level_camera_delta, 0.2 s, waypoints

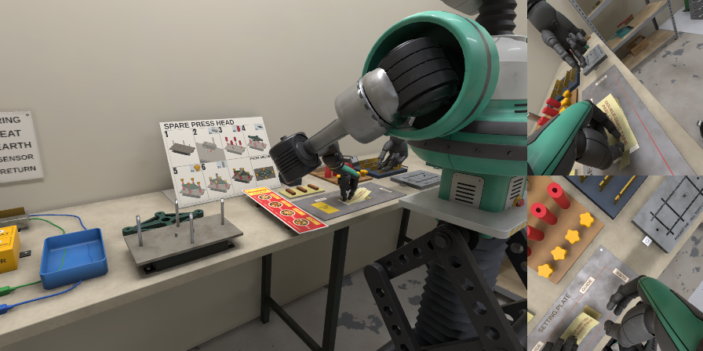R 451 307 1123, -63 65 -43, 53 76 37, 14, tips 15 32 124, 24 61 125, 6 61 126, -10 40 66, -21 40 59. L 310 404 1030, 3 100 3, -83 4 -56, 0, tips 14 -37 123, 16 -58 125, 6 -44 74, -10 -40 66, -22 -39 59. Base. Camera 424, 1 31 95, 100 -3 0

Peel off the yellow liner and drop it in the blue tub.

R500500500500500500501t499500500m500501499r500500500l500500500 L498501499t502493498i501508498m500500498r500500498l501500499 B500500500
